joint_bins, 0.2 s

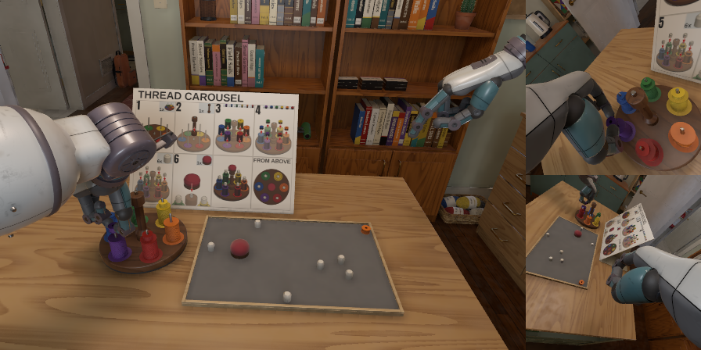R joints 131 53 -74 86 111 -78 -32, 802 -261 251, 0 0 -100, 39 92 0, 0, tips 44 96 117, 40 136 150, 8 50 80. L joints 146 66 -111 110 63 -89 100, 742 431 82, -3 -5 -100, -57 -82 6, 6, tips 24 -38 133, 27 -74 135, 9 -56 79. Torso joints 280. Camera 181 204 530, 86 -10 -50, -10 -99 3

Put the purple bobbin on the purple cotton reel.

128 128 128 128 128 128 128 0 128 128 128 128 128 128 128 128 128 126 128 128 128 127 129 129 0 128 128 128 128 128 128 128 128 128 128
